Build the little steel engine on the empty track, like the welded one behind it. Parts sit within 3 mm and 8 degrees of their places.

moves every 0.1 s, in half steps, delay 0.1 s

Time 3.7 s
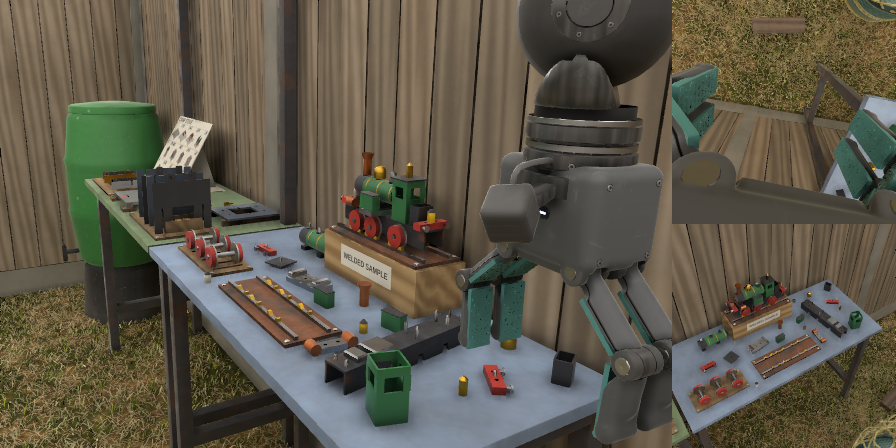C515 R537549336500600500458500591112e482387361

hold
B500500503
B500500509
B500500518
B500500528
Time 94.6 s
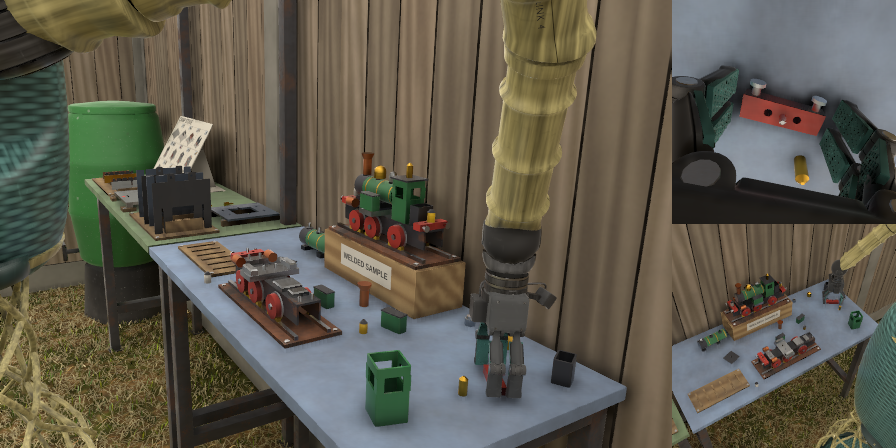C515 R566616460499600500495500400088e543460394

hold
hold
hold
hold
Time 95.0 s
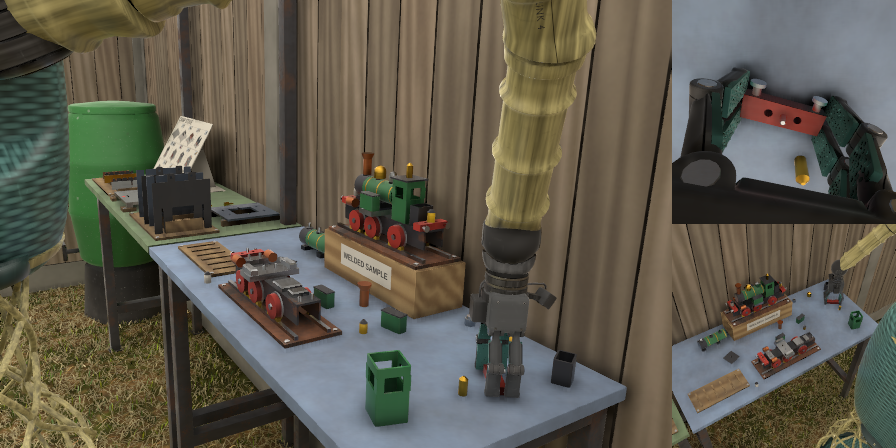C515 R566616460499600500495500400072e543460394

hold
R499486501
R499474501
R497460503
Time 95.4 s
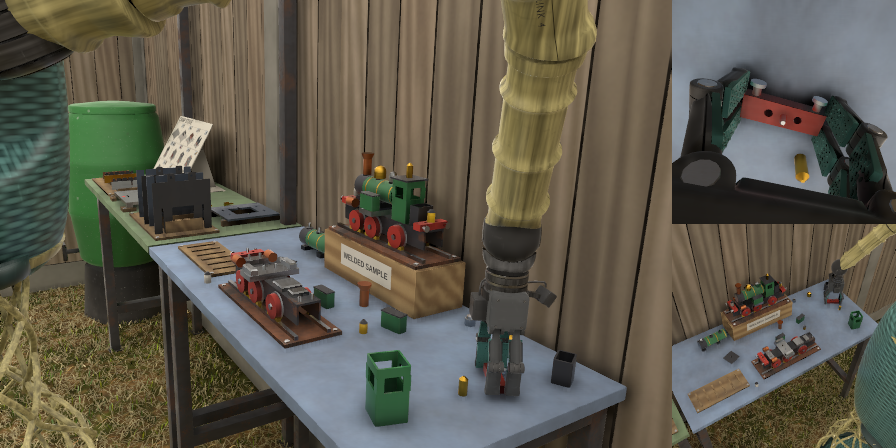C515 R566614460499600501495501400071e543459393

R490452504
R469456514499502499500e491468494
R448466527499508499500
R428472539500518500500
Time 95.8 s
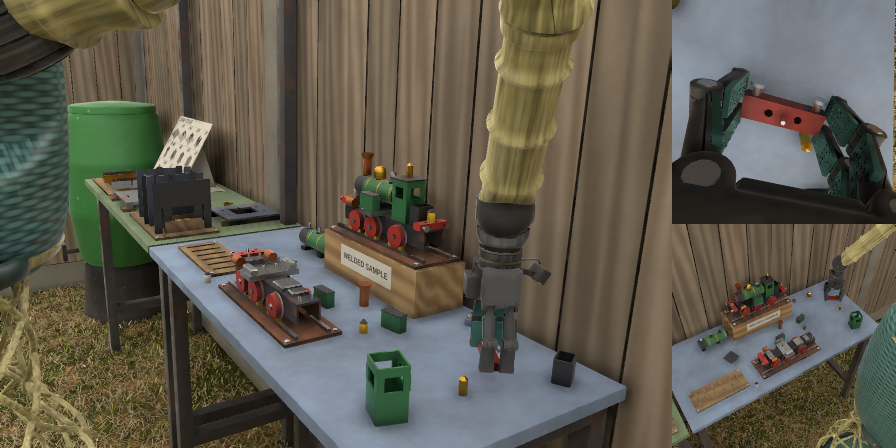C515 R560605463500600500492500400071e541452392

R418474543500528500500e493460547
R416478543499532501500e493466555
R417480542500534503500e492468559
R418482543501536501500e492472557
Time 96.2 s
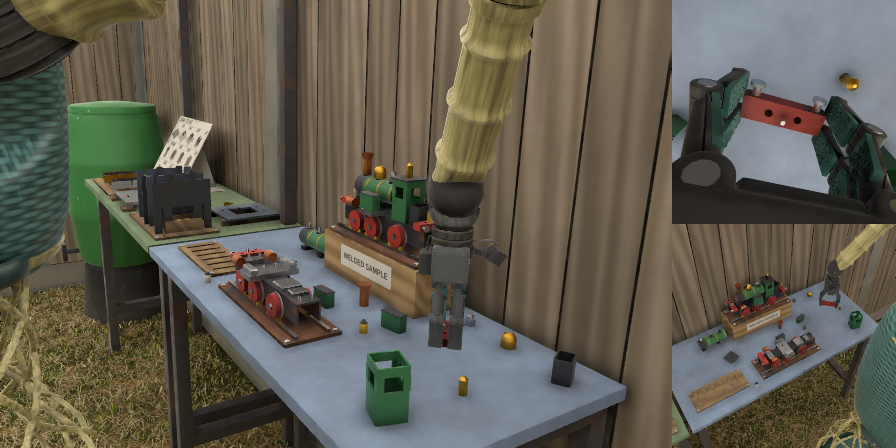C515 R543601472500600500470500405071e540443405

R418482543500538500500e491476558
R418482543500538500500e489476560
R417482542500536500500e489480557
R417482542501536501500
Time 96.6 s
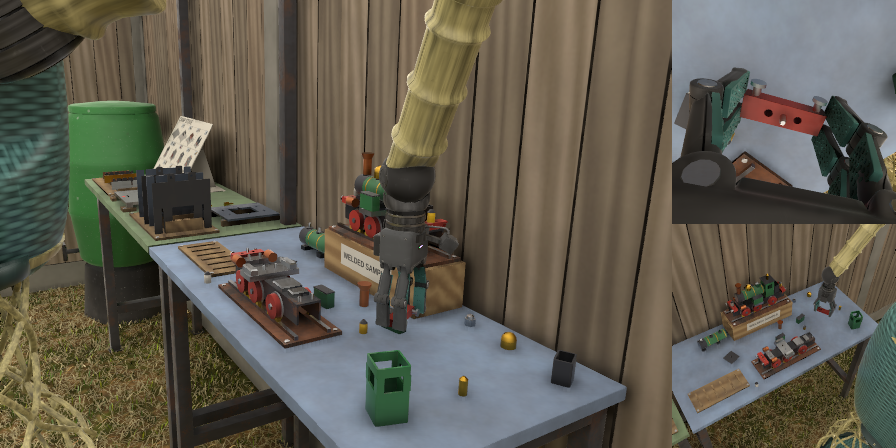C515 R525597481501600500445500417071e537438418

R418484540500536503500
R420484542500536503500e489492554
R418484543500536500500e489496554
R416486543500534500500e488498555
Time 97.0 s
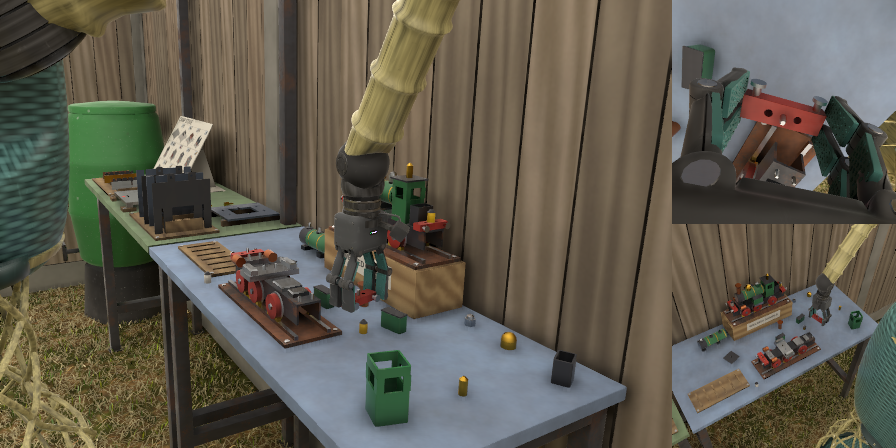C515 R507594490500600500424500435071e535436430

R416486543500530500500e488500555
R424490540501522501500
R437498533501512501500
R461506520501506501500
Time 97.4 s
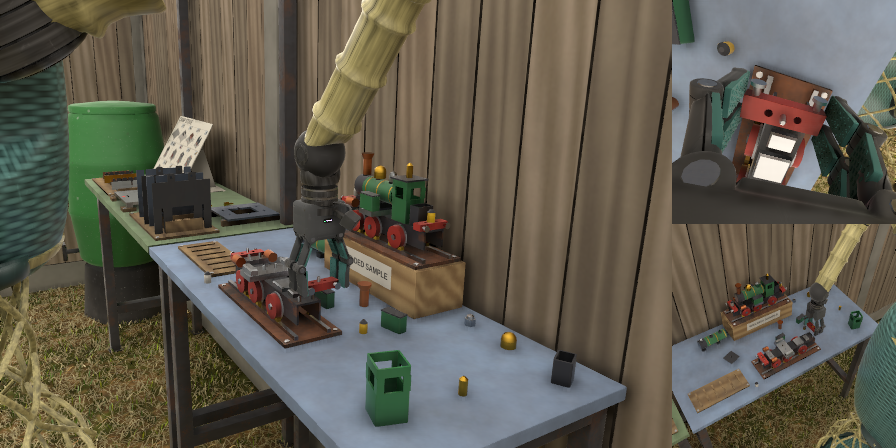C515 R491592499500600500414500448071e532436443

R479510510
R493508501
hold
hold
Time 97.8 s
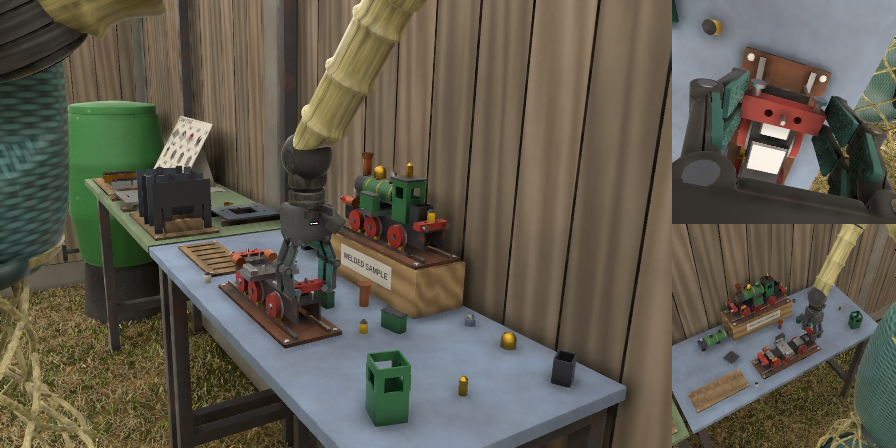C515 R489594500500600500414500449071e532438445

hold
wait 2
R500500500
R501500499
hold
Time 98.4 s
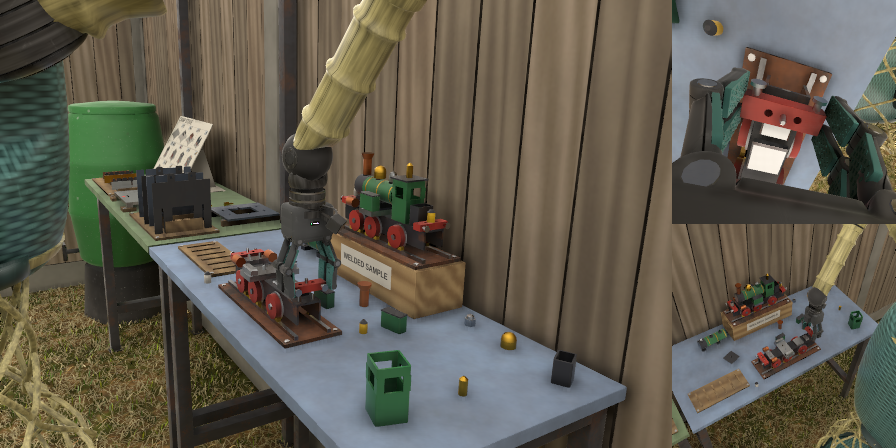C515 R489594500500600500414500449071e532438445

hold
hold
R499500501
R496504501
R496508501
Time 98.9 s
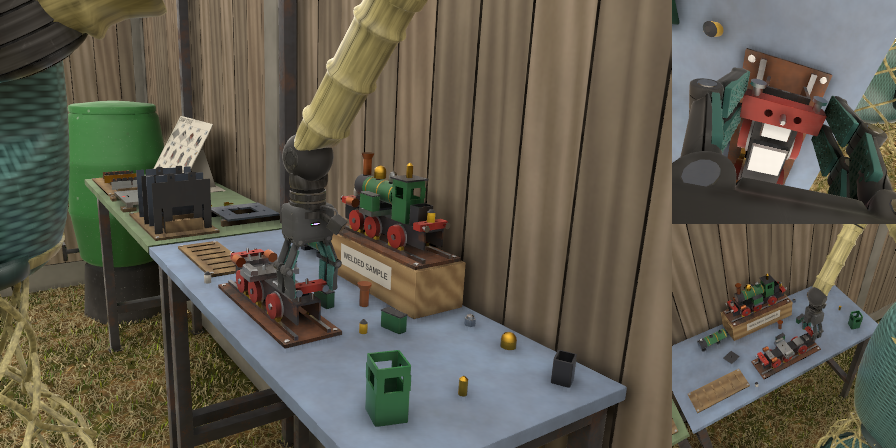C515 R489594500500600500414500449071e532438446

R499510501
R500510500
R499508499
R500510500
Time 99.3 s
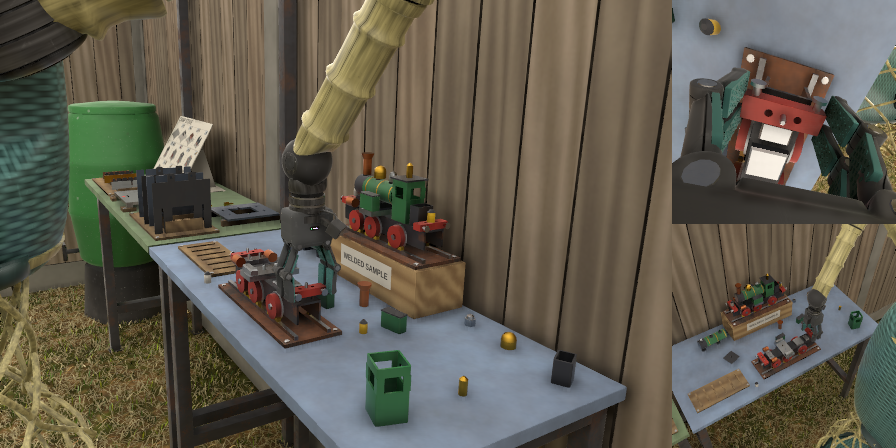C515 R489597500500600500414500449071e532440447

R500510500e506514500
R499508501
hold
hold
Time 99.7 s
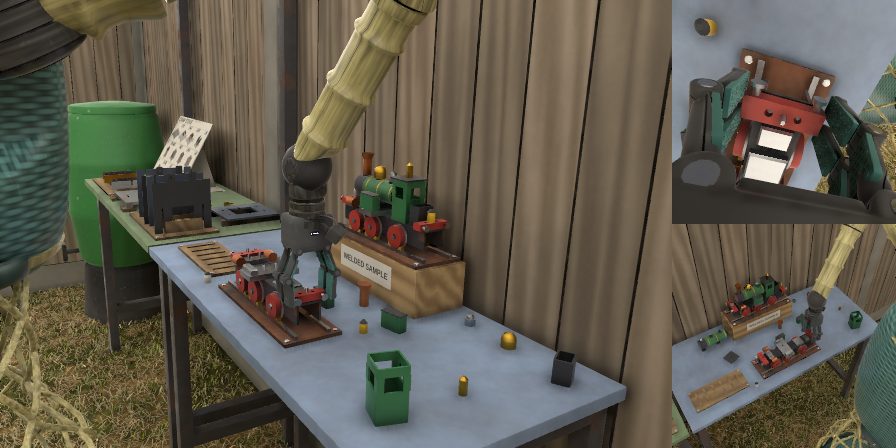C515 R489599500500600500414500449071e533442447

hold
hold
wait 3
R499500501500500500510
hold
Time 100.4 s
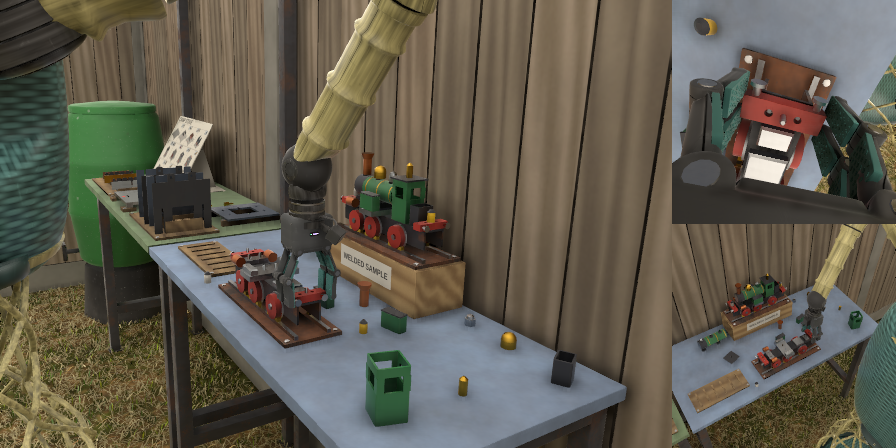C515 R489599500500600500414500449072e533442447

hold
hold
hold
hold
R499488499
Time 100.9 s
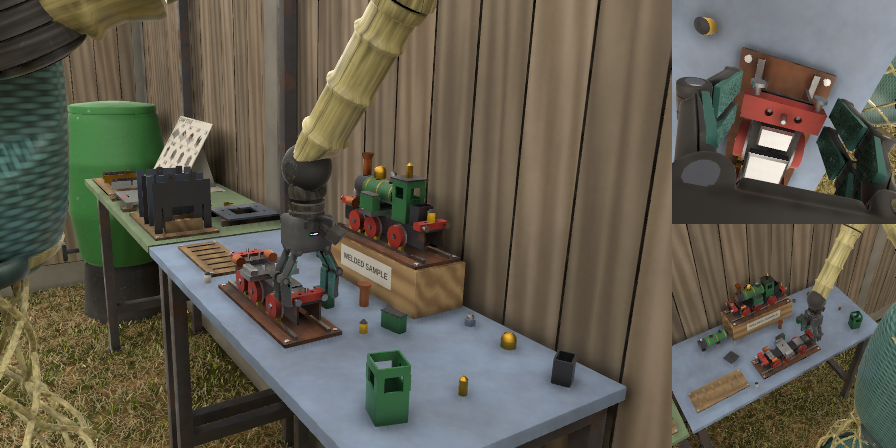C515 R489599500500600500414500449082e533442448

R501476499
R511464500
R525460503500500500475
R551460508e498470462
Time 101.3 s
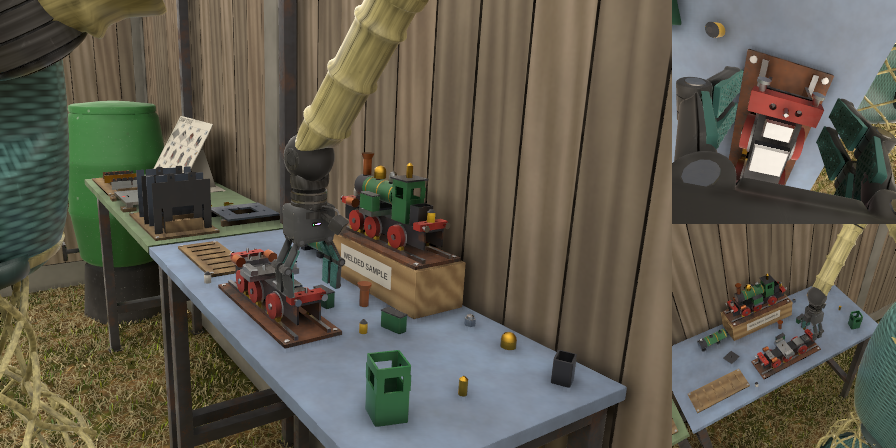C515 R491592500500600501414500449081e532436444

R574468513499500501460e505482452
R582482513500500500473e508496457
R578500512499500499492e512510470
R562526511
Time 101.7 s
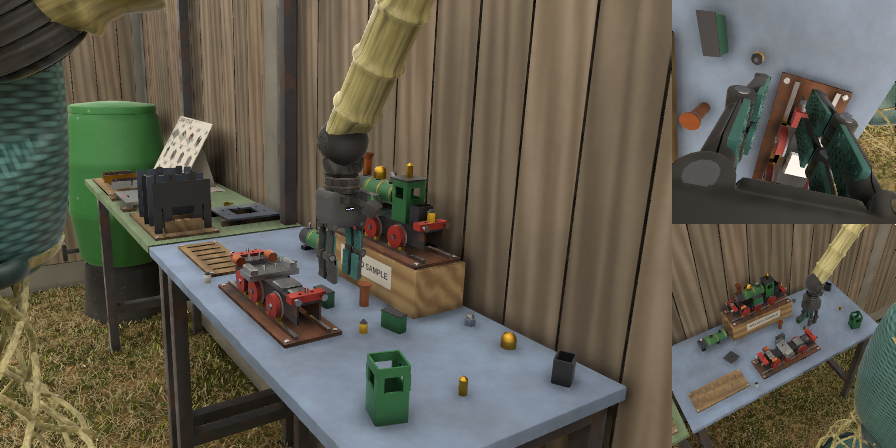C515 R508588503500600500414500449032e534435435

R547552509
R528568505
R516568504e512548525
R504552501
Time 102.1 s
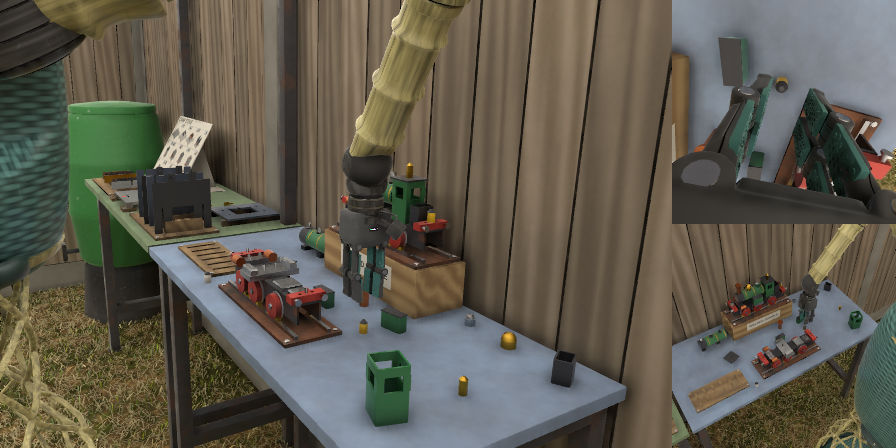C515 R515601504500600499414499449032e536445439

R500532500
R499512501
hold
R499500499
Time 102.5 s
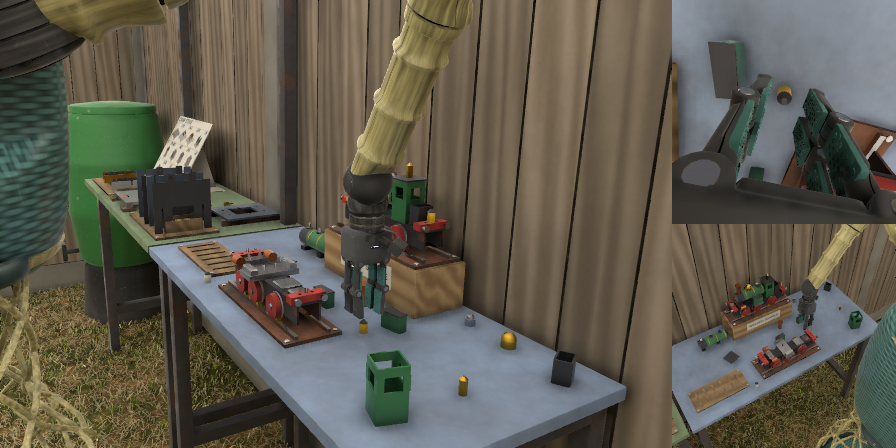C515 R515605504500600500414500449032e537448441

hold
hold
hold
R499506501
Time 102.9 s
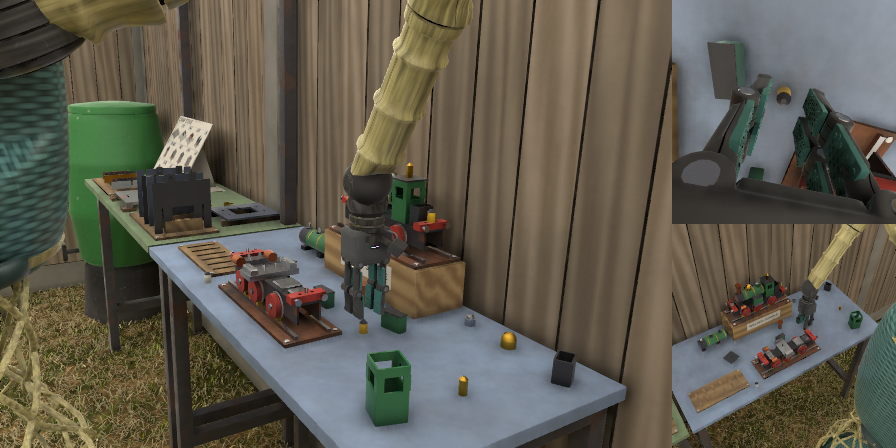C515 R515605504500600500414500449032e537448441

R499516501
R500530500
R500538500
R500534500e504528510
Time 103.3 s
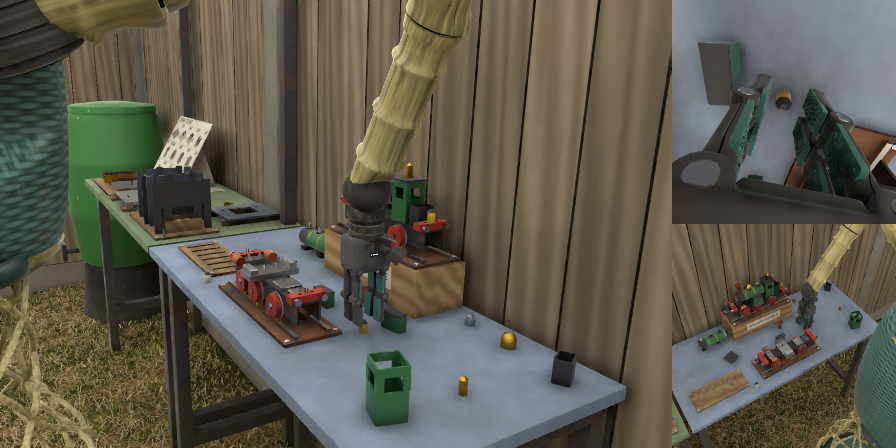C515 R515611504500600500414500449032e537452445

R499522501
R499508501
hold
R499500499
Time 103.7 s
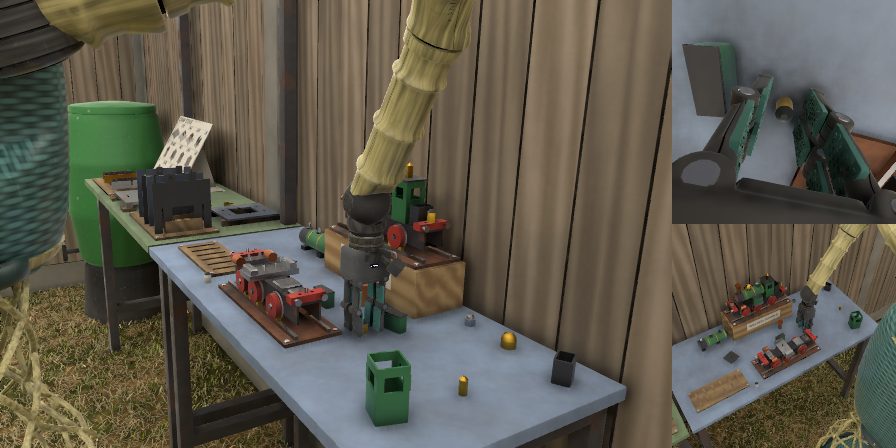C515 R515614504500600500414500449032e537454445

R499500499500500500468
hold
hold
hold
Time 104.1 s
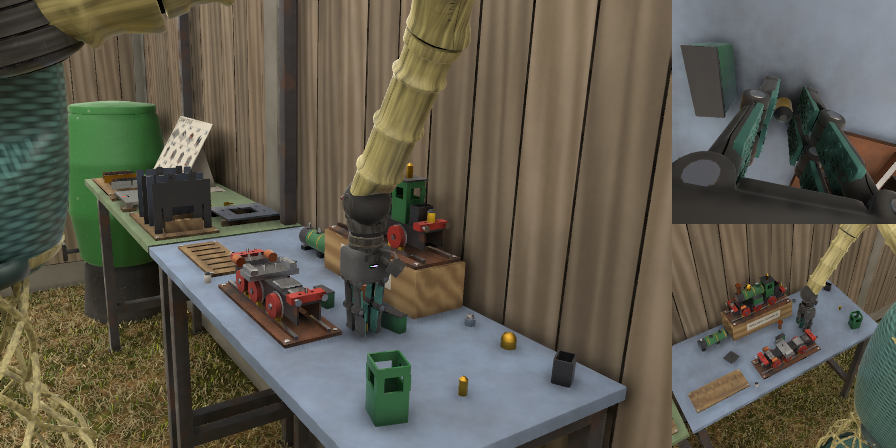C515 R515614504500600500414500449011e537454445

hold
hold
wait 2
R500490500
R499476501
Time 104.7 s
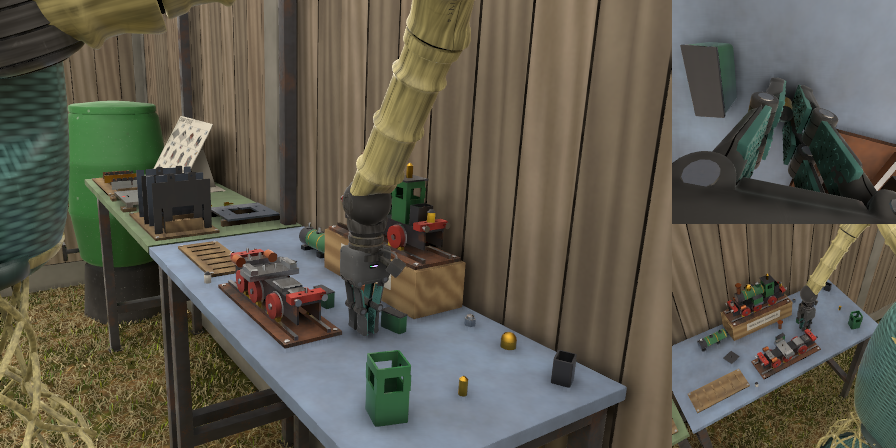C515 R515614504500600500414500449010e537454445

R497456500
R494436500e497456469
R484420499
R473414496
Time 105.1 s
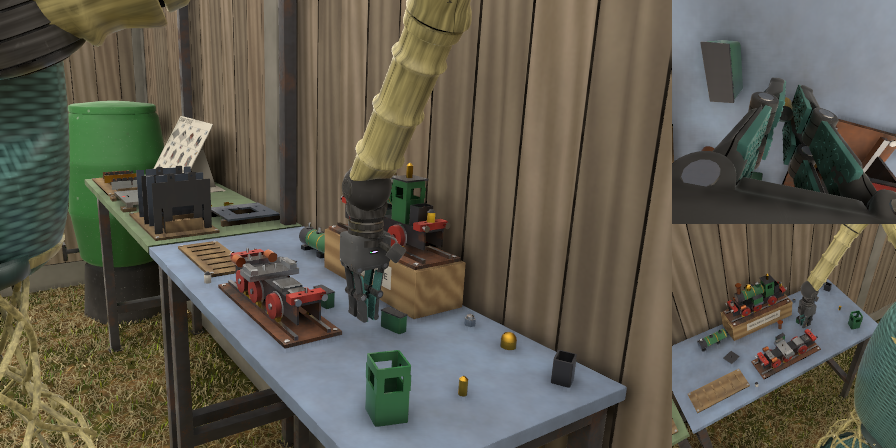C515 R514603504500600500414500449010e536444440

R456424493e483442480
R441440492e484454490
R426462489e483466509
R418478489e482476524
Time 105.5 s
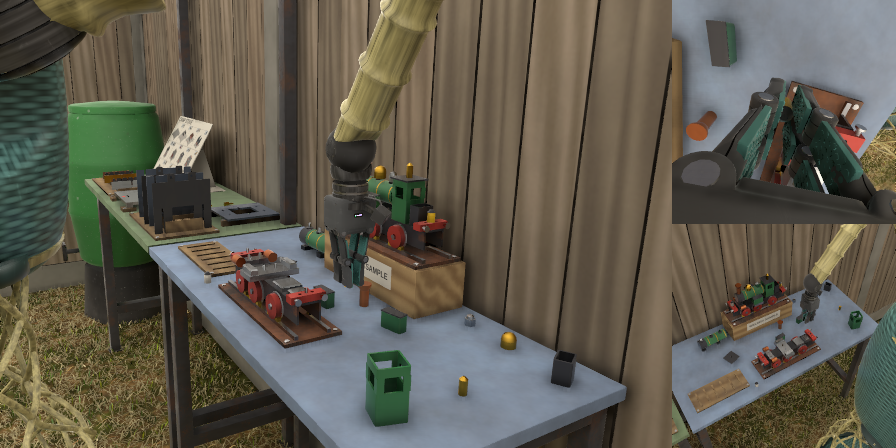C515 R506589503500600500414500449010e533435437

R425492491e486488528
R442500493e492498526
R465510496
R484516499
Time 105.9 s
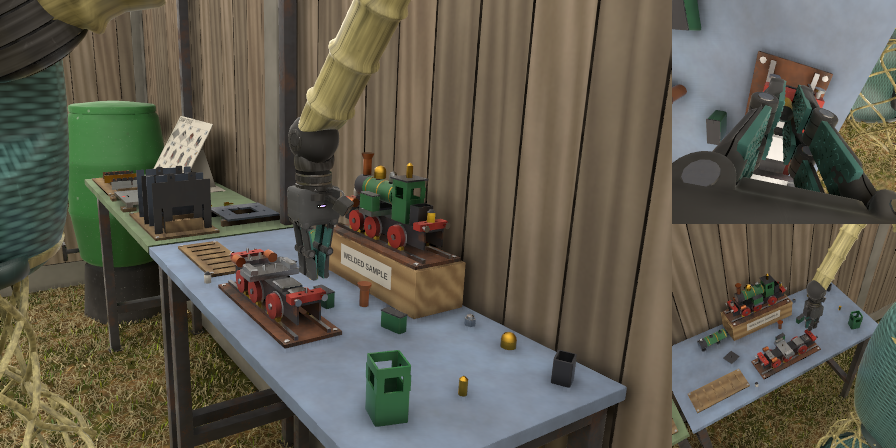C515 R490587500501600500414500449010e530432444

R496512499
R499504499500498500500
hold
hold
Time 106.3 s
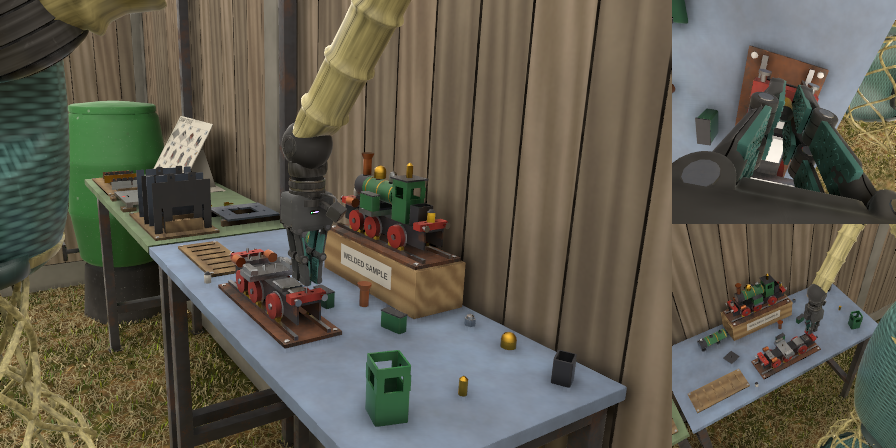C515 R489589500500600500414500449010e530433445

hold
R499504501
R499508501
R499510501
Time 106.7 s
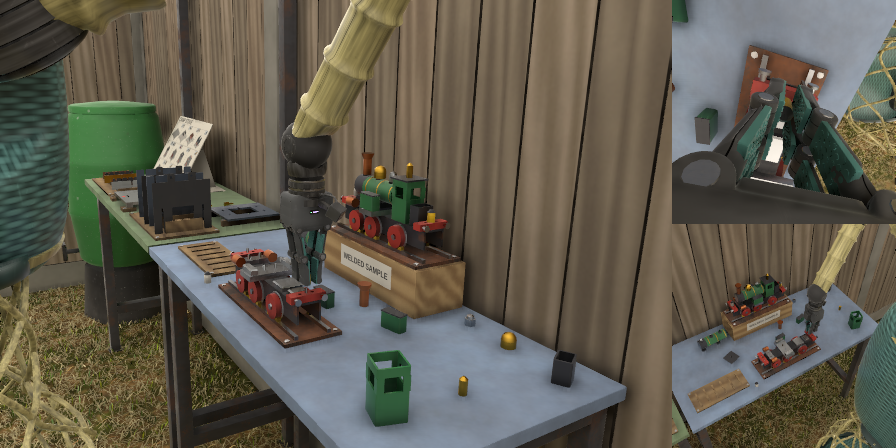C515 R489590500500600500414500449010e530434446

R500510500
R500510500
R500508500
R500510500
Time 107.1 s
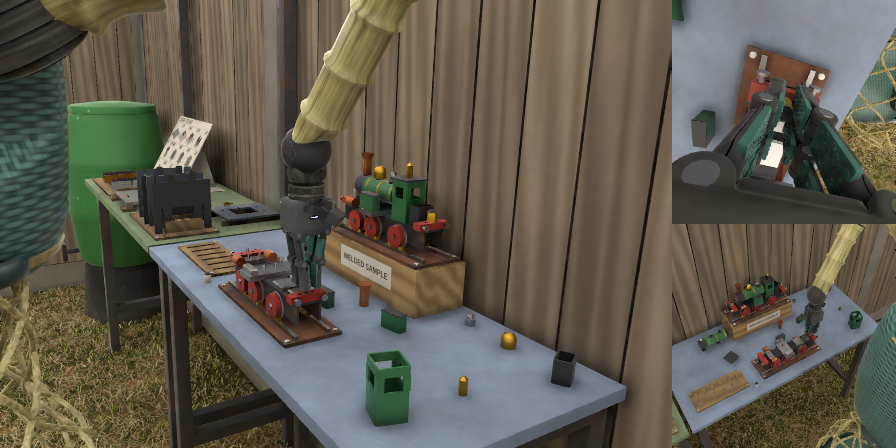C515 R488592500500600500414500449010e530436447

R500510500
hold
hold
hold
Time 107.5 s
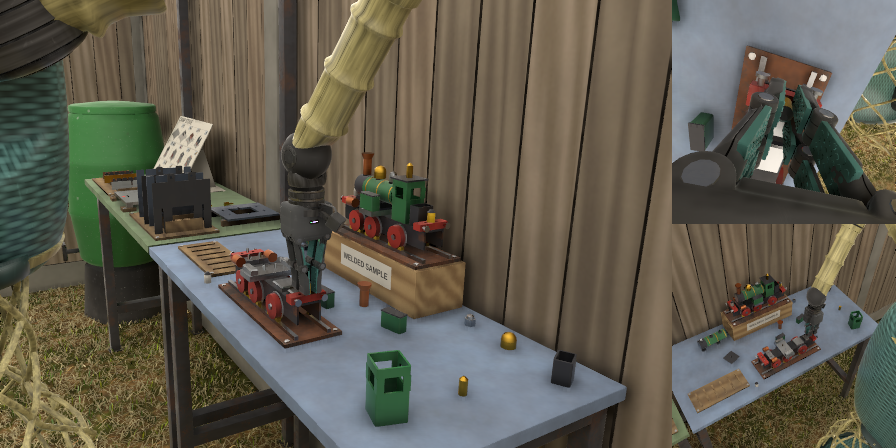C515 R489593500500600500414500449010e531437447

R499500501500500500515
hold
hold
hold
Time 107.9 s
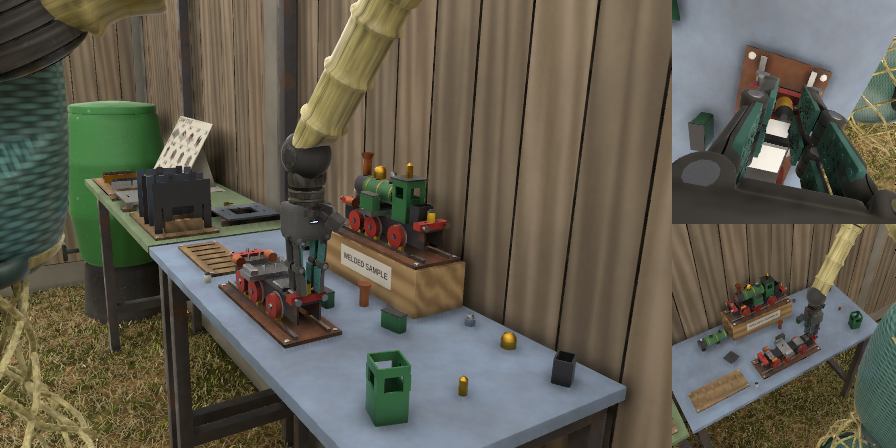C515 R489593500500600500414500449025e531437448

hold
hold
R499486499
R497474500
R493464507e494476486
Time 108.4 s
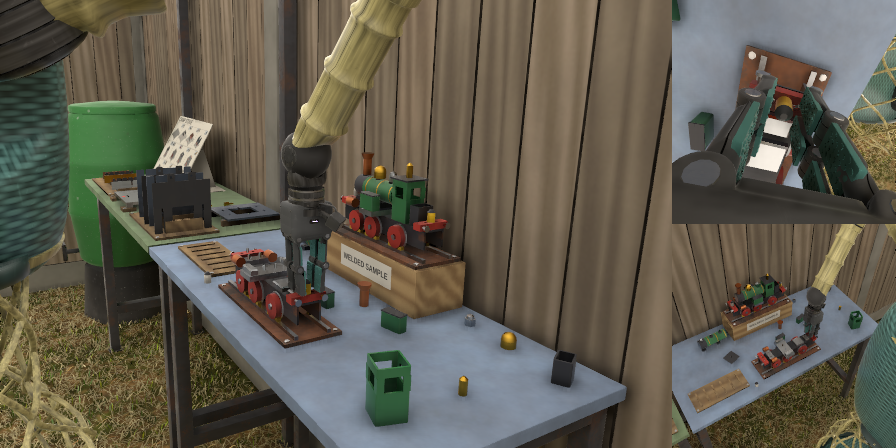C515 R489592500500600500414500449025e530434446

R483462517
R465468539500502500500
R445480561500504500507e475492560
R430490577500508500500e470504579
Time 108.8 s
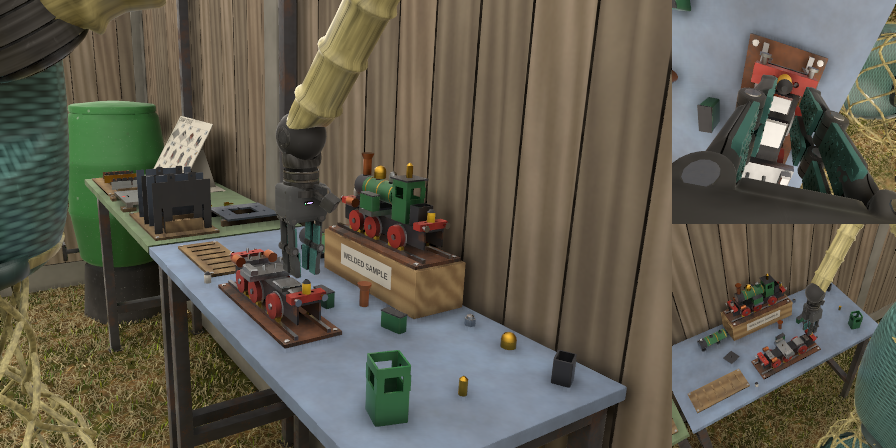C515 R483585506500600500414500449025e526430452

R424494583500510500500e464508588
R424498583500510500500e460512589
R424500583501510501500e457514587
R424502583501512501500e456516582
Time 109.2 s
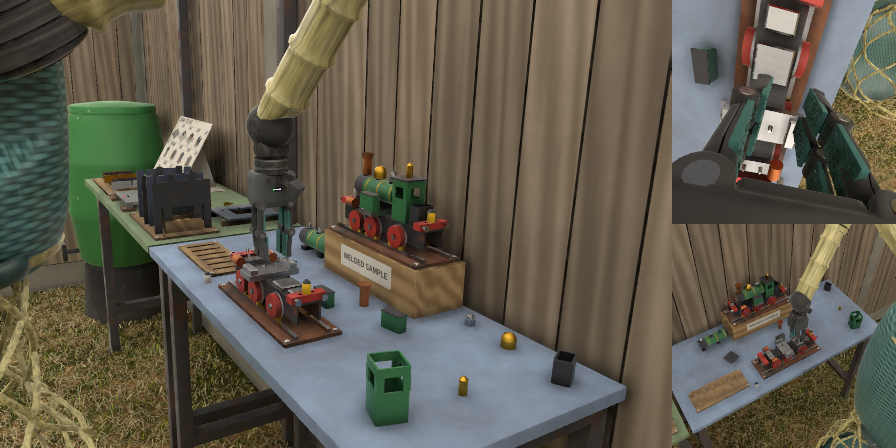C515 R467584524501600499410500456032e517433472

R424500586501512501500e453516580
R424500583500512500500e453520577
R424500583500512500500e450520574
R424504583501510501500e446522573
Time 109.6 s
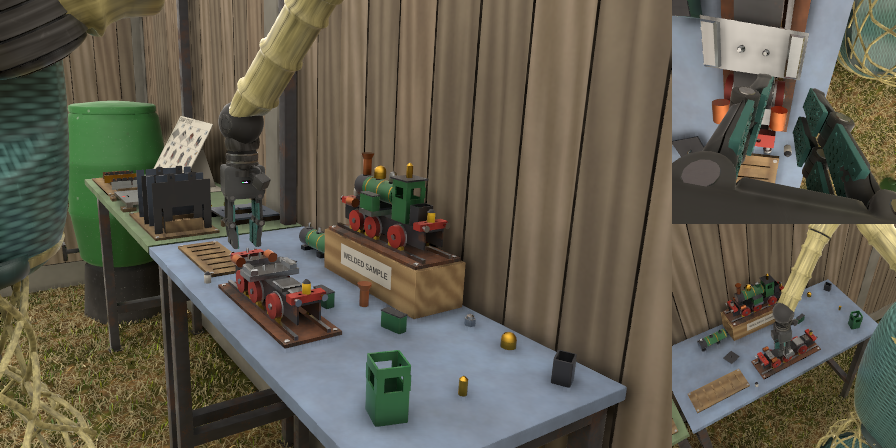C515 R451584542501600499407500464032e506437489

R424508583503510500500e447528568
R427514580503510500500
R433524574500508500500
R450536557e455542554
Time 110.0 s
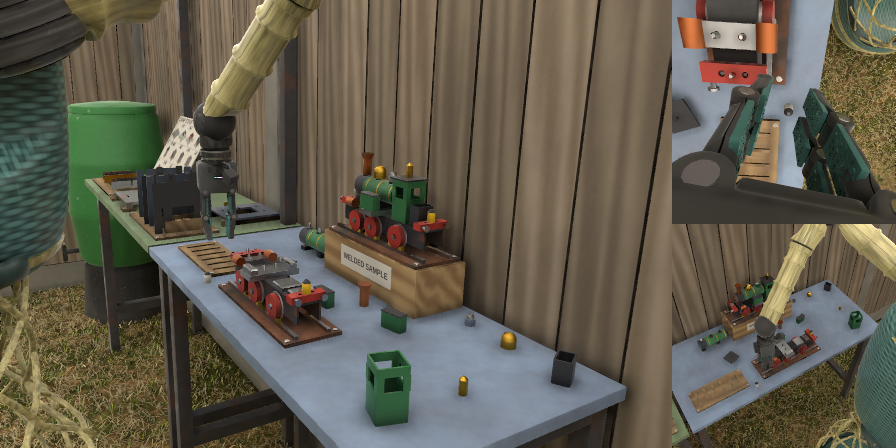C515 R435586560501600499404500471032e494444504

R468550536501502501500e472548540
R486564514e480550531
R497572503e486550526
R501560499e490540518
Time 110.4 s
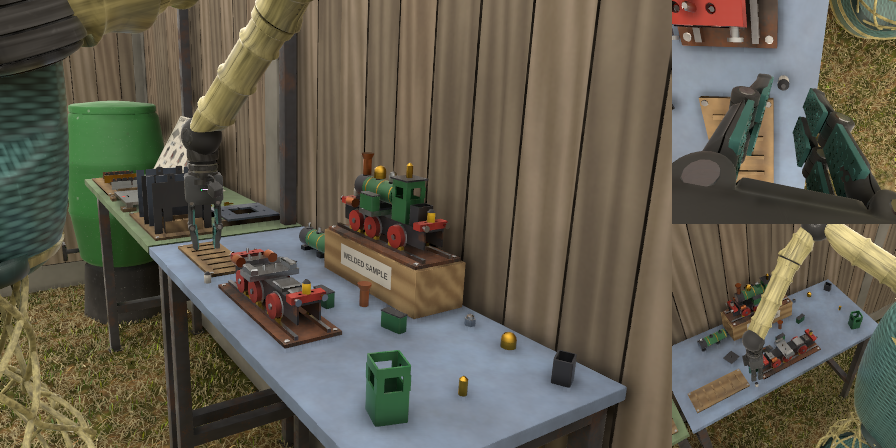C515 R429598567500600499404500473032e489455512

R501536499501500499500e496526510
R501516499
hold
R500500500
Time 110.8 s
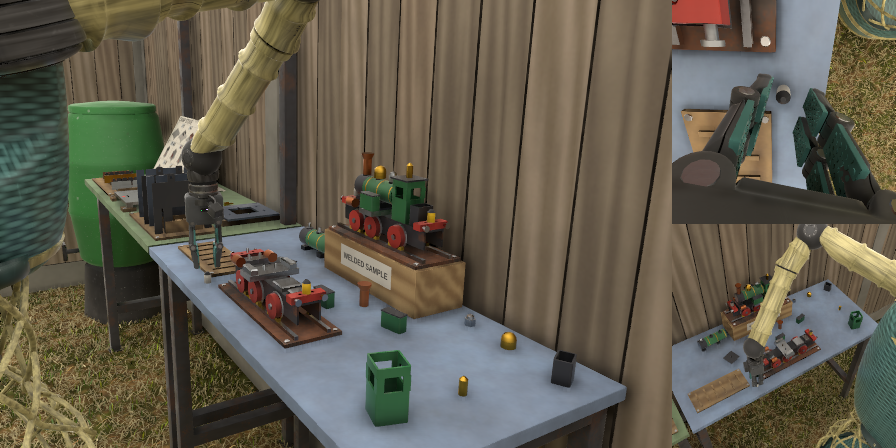C515 R429605567501600500404501473032e488458513

hold
hold
R500508500
R500516500
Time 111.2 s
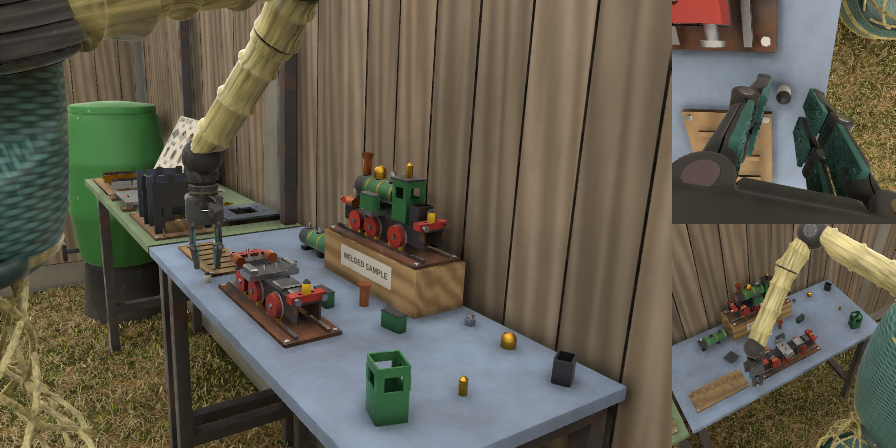C515 R429606567501600500404501473032e488459514

R500530500
R500540500501500499500
R500534497
R500522500e499516504
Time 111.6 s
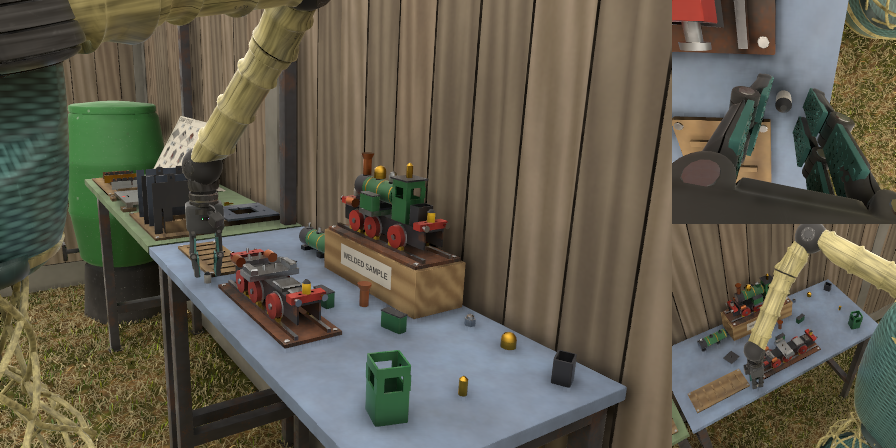C515 R429613567501600500404501473032e486463516

R500510500e507514499
Re504506499
hold
R497500500500500500467
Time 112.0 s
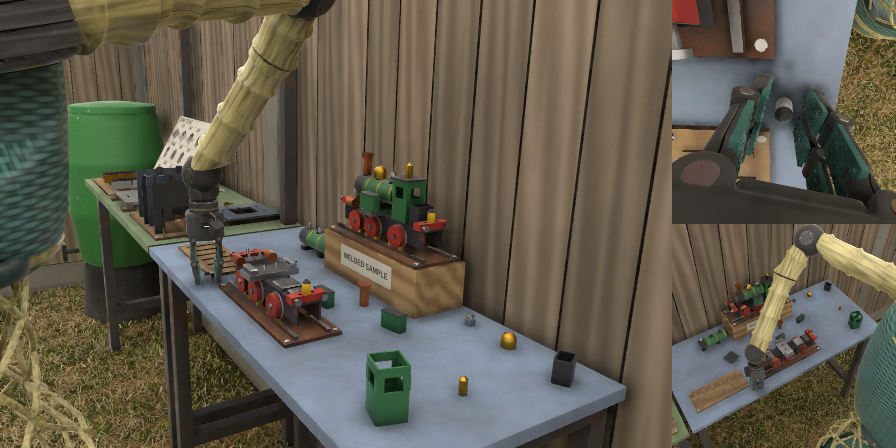C515 R429615567501600500404501473032e487465516

hold
R500498500
hold
hold
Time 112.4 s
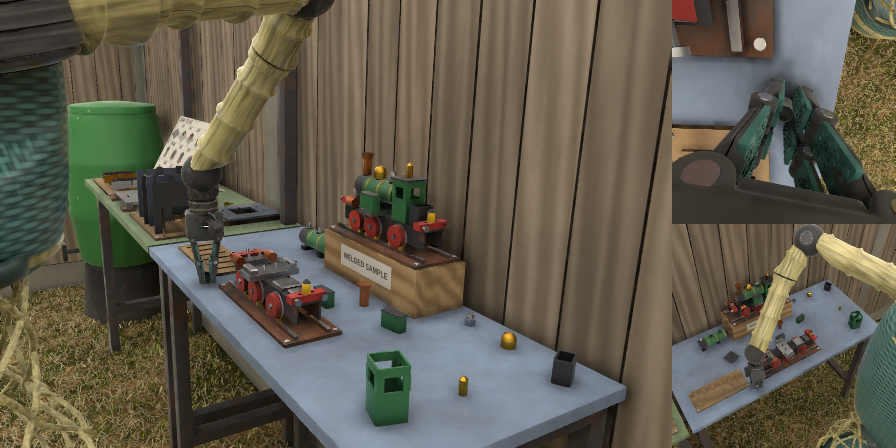C515 R429614567501600500404501473011e487465516

hold
R500490500
R500478500
R501458499
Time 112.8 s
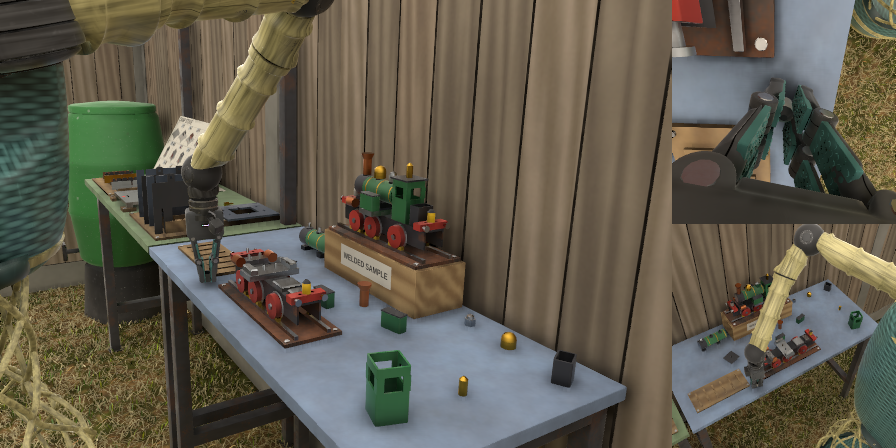C515 R429612567501600500404501473011e487463515

R504440499
R513422496e525444469
R525414491e535444459
R541422487499500501500
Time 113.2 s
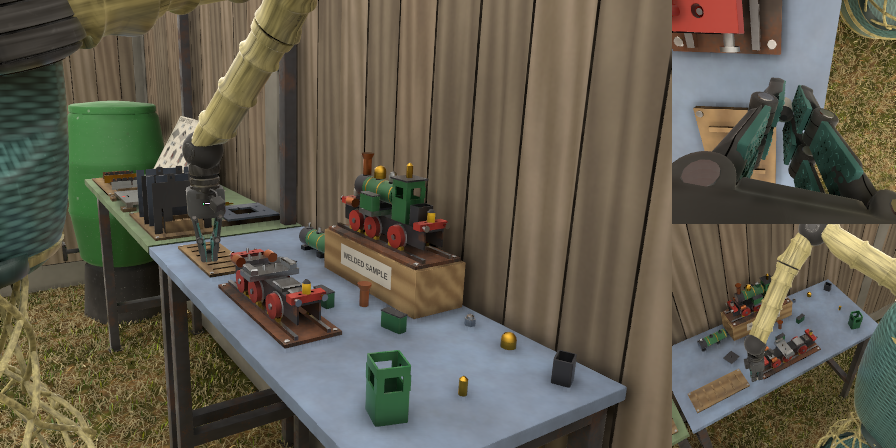C515 R432597566501600501404502473011e491451509

R552440484
R566460481
R573478477e550484449
R568492480e548496454
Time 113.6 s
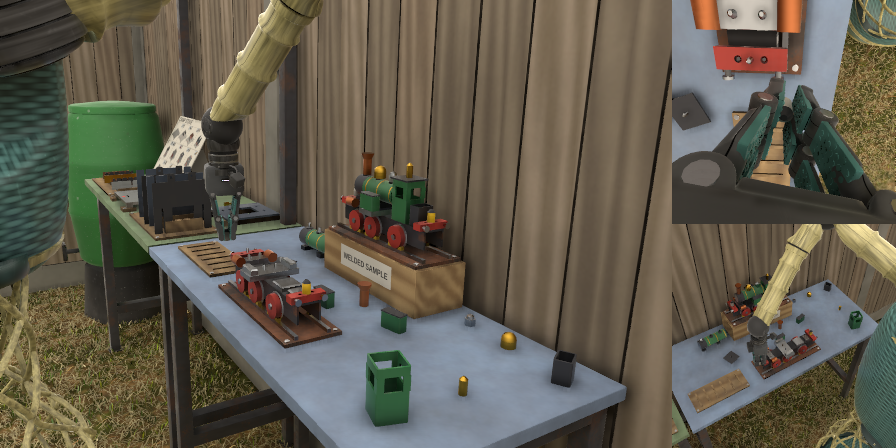C515 R445587562501600500404501473011e501444498

R555502484e535502467
R532510490
R513514496
R503510500
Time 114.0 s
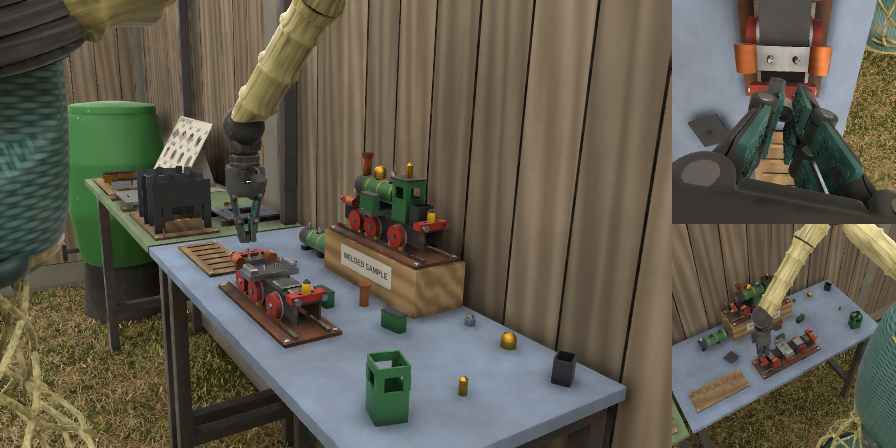C515 R453589559501600500404501473011e506445494

hold
hold
hold
hold
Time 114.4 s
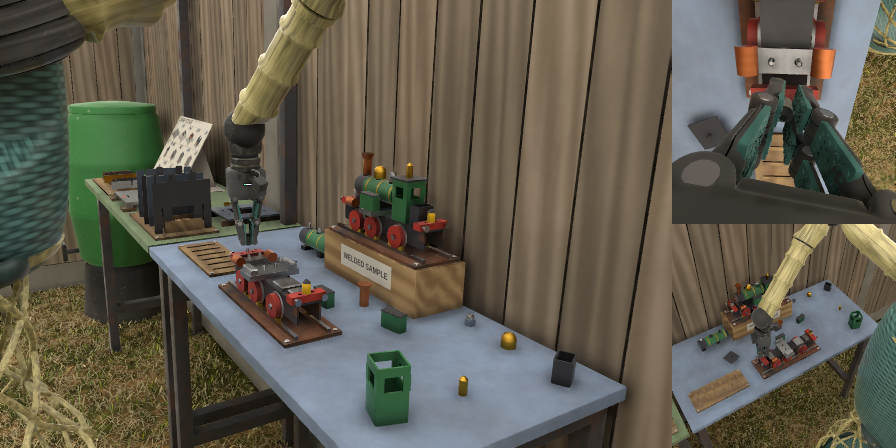C515 R454589559501600500404501473011e505445494

R499504501
R499508501
R499508501
R500508500
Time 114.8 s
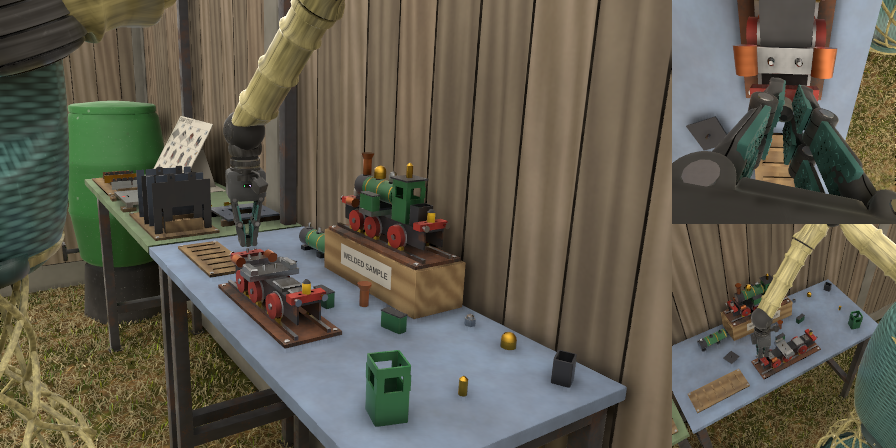C515 R453590560501600500404501473011e505446495

R500508500
R499508499
R499508499
R500508500
